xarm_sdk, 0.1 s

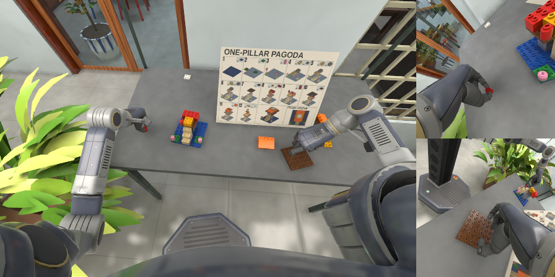R 352 -396 35, 0 0 -100, -14 99 0, 36, tips 15 11 112, 15 82 113, 6 44 75, -10 40 66, -21 39 59. L 540 207 39, 0 0 -100, -98 20 0, 3, tips 15 -34 124, 16 -60 125, 6 -45 64, -9 -41 56, -22 -41 51. Base. Camera 100 -9 643, 51 -6 -86, -12 -99 0
right.set_servo_cartesian([352.2, -395.9, 35.2, 180.0, 0.1, -172.2])
right.set_gripper_position(323)
right.move_thumb(15.1, 11.3, 112.0)
right.move_index(14.6, 82.0, 113.0)
right.move_middle(6.3, 43.6, 74.7)
right.move_ring(-9.7, 40.2, 66.4)
right.move_little(-21.4, 38.7, 59.4)
left.set_servo_cartesian([540.3, 207.3, 38.8, 179.9, 0.0, -101.6])
left.set_gripper_position(24)
left.move_thumb(15.1, -34.4, 123.8)
left.move_index(15.7, -59.5, 125.4)
left.move_middle(6.1, -44.6, 63.6)
left.move_ring(-9.5, -41.0, 56.3)
left.move_little(-21.7, -41.2, 51.0)
base.move(0.0, 0.0, 0.0)

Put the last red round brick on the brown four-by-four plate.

right.set_gripper_position(325)
right.move_thumb(15.0, 10.9, 112.4)
right.move_index(14.6, 82.2, 113.0)
right.move_middle(6.0, 43.7, 74.6)
right.move_ring(-9.8, 39.6, 65.9)
right.move_little(-21.1, 38.7, 59.5)
left.set_servo_cartesian([534.8, 178.3, 73.3, 179.8, 0.0, -102.6])
left.set_gripper_position(0)
left.move_thumb(17.0, -48.4, 118.8)
left.move_index(18.4, -45.5, 120.0)
left.move_middle(6.1, -45.6, 62.8)
left.move_ring(-10.5, -43.0, 55.5)
left.move_little(-21.6, -42.2, 51.2)
base.move(0.1, -0.1, 0.0)
